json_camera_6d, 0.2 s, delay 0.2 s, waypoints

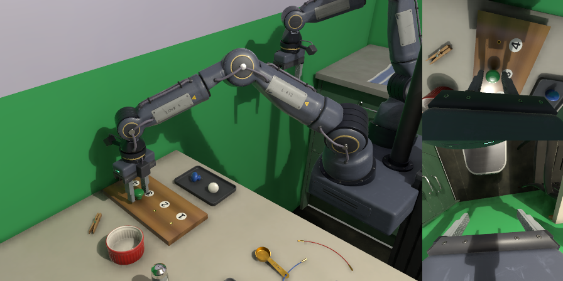R 260 -193 1324, 1 85 52, -73 36 -58, 110. L -206 148 1083, 0 86 52, 63 -40 67, 41. Camera 727, -1 -85 -52
{"right": {"position": [0.260, -0.193, 1.324], "rotation": [0.684, 0.373, -0.627, -0.730, 0.360, -0.581], "gripper": 0.110}, "left": {"position": [-0.206, 0.148, 1.083], "rotation": [-0.780, -0.322, 0.537, 0.626, -0.404, 0.667], "gripper": 0.041}}

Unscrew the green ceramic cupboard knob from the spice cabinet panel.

{"right": {"position": [0.260, -0.193, 1.323], "rotation": [0.683, 0.374, -0.627, -0.730, 0.360, -0.581], "gripper": 0.110}, "left": {"position": [-0.205, 0.147, 1.082], "rotation": [-0.334, -0.486, 0.808, 0.943, -0.177, 0.283], "gripper": 0.041}}
